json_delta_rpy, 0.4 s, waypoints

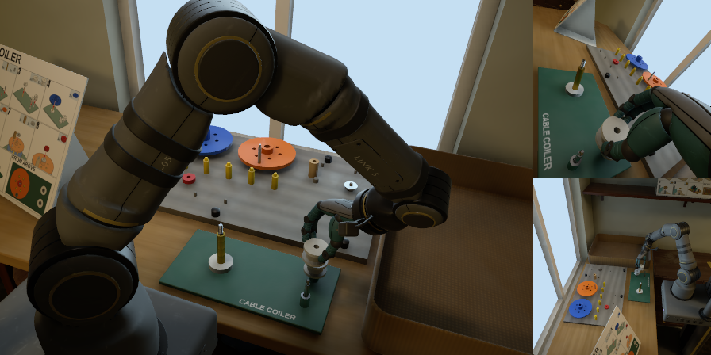R 331 -199 114, -14 26 -95, 75 66 8, 33, tips 12 16 105, 20 61 105, 5 61 105. Base. Camera -213 -290 613, 78 26 -56, 34 -94 4

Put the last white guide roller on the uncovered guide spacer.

{"arm": {"position": {"x": -34.1, "y": -0.6, "z": -10.2}, "rotation": {"roll": 0.2, "pitch": 0.4, "yaw": 3.2}, "grip": 0.23, "thumb": {"thumb_x": 0.3, "thumb_y": 7.2, "thumb_z": -1.2}, "index": {"index_x": -0.6, "index_y": -3.6, "index_z": -0.6}, "middle": {"middle_x": 0.0, "middle_y": -3.9, "middle_z": -1.0}}, "base": {"forward": 0.1, "left": 0.0, "turn_left": 0.0}}
